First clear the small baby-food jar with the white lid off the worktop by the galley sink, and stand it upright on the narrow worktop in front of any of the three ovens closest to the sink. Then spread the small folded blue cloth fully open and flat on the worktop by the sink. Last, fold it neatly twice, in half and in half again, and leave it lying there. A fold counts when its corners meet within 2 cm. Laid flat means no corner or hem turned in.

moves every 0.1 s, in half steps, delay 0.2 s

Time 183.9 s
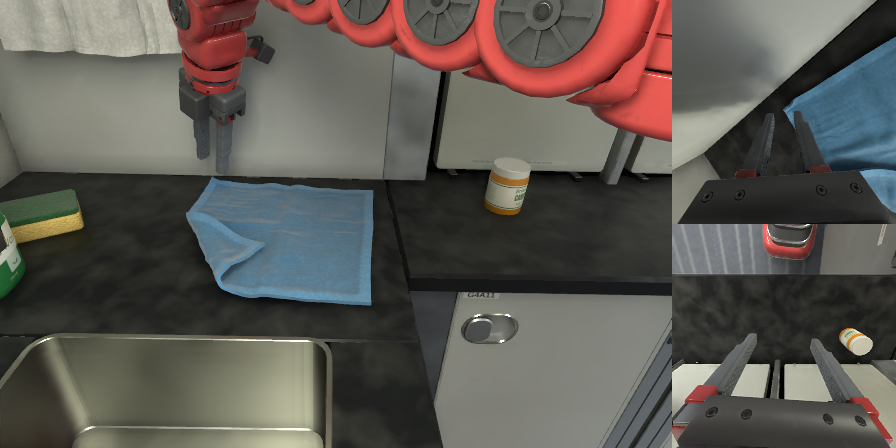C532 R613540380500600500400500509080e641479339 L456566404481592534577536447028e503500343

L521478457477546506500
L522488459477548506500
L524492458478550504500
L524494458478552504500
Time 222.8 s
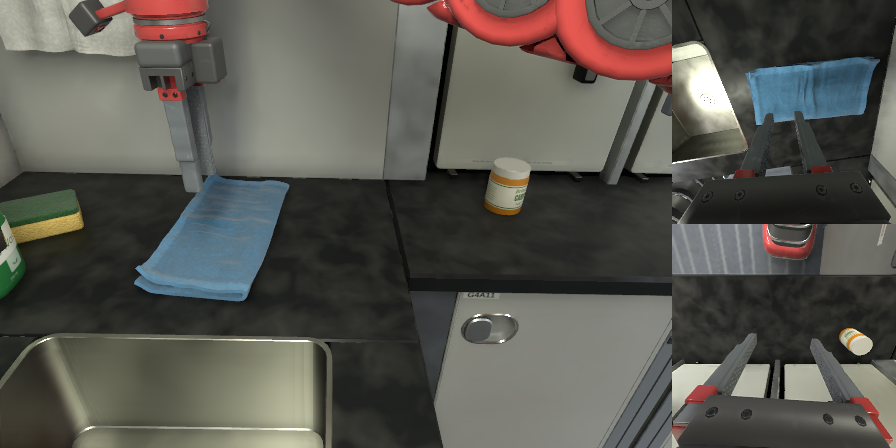C532 R613540380500600500400500509080e641479340 L465555360504600501510499600030e504492333

L502504491e502496501
Re501496502 L502516483503500497500e502488493
Re501496502 L499538465508500492500e494492477
L497562445513500486500
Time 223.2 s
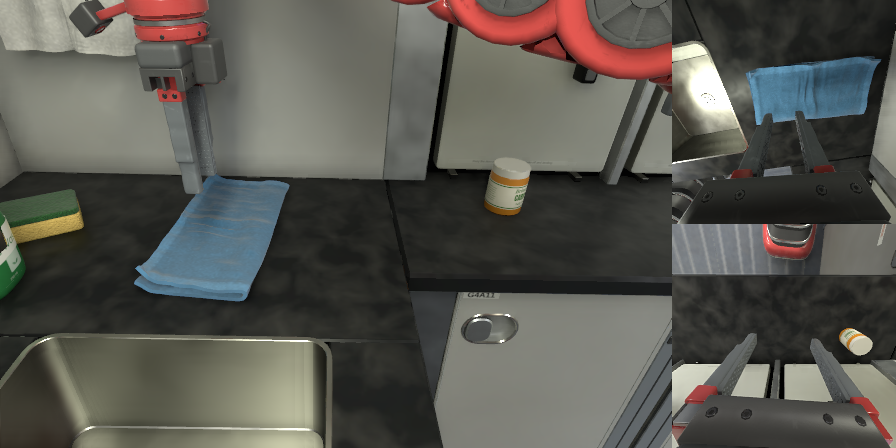C532 R613540380500600500400500509080e641478339 L465557359504600501510498600033e504491333

L496580433516502481500
L495588427517502479500
L495586437514502482500
L498576453511502487500
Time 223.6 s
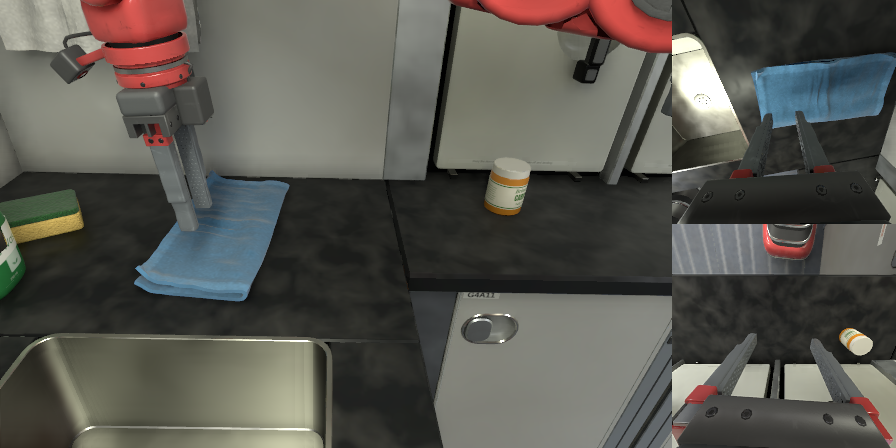C532 R613540380500600500400500509080e641478339 L464569350514599508510491599033e500493326

L500564469
L502552483
L504536491502500499500
hold
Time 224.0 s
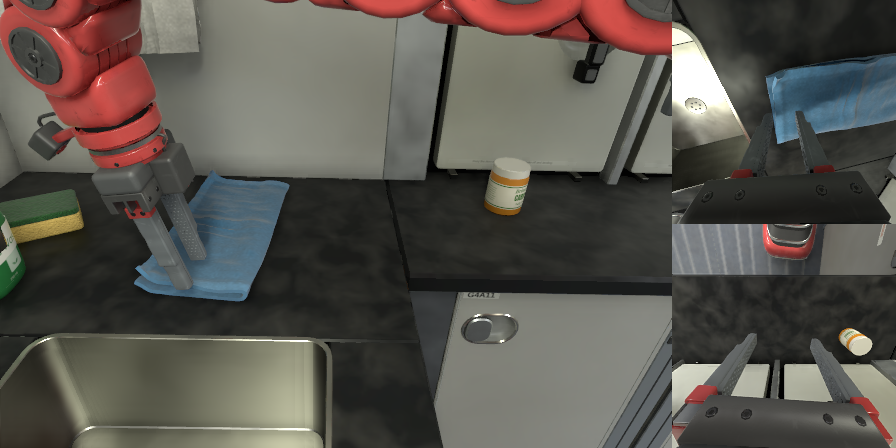C532 R613540380500600500400500509080e641478339 L463578345519598511510487599033e496497321

L501506498502500501497
L499500498501500502508
L499500498500500500500
hold
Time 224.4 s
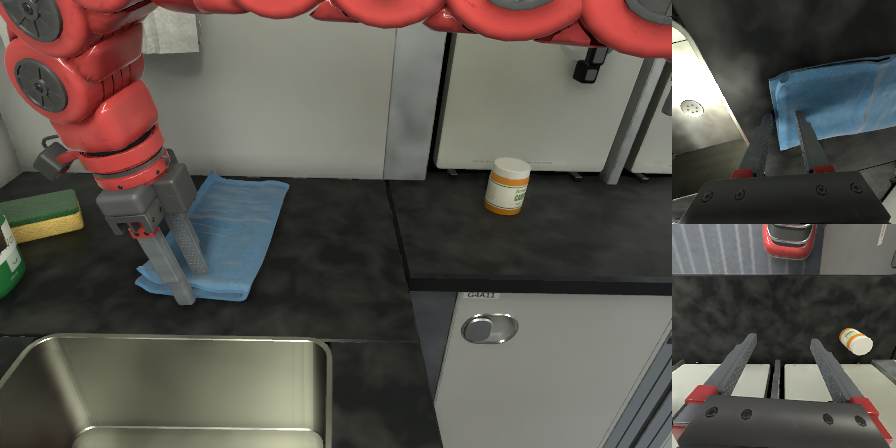C532 R614540380500600500400500509080e641478339 L464580345518598512510486599030e495498320

hold
hold
hold
L501500498501500502496
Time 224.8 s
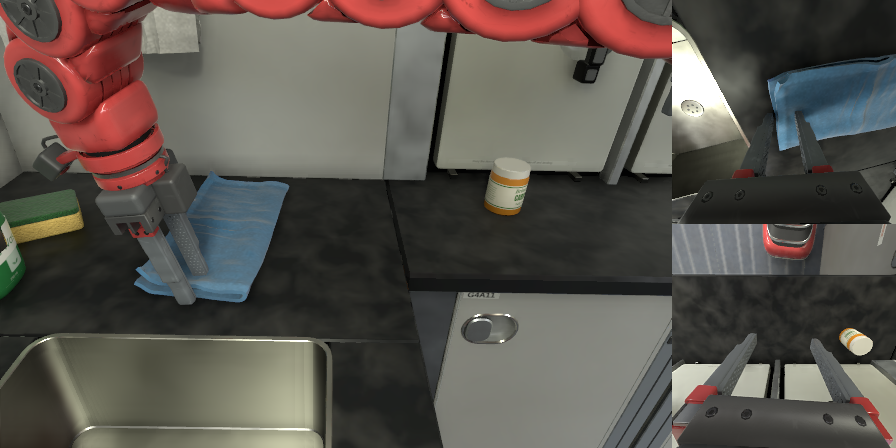C532 R614540380500600500400500509080e641478339 L464580345519598511510486599031e495498320

hold
L501500498501500502496
L501500498500500500496
L501500498500500500496
L501500498500500500496
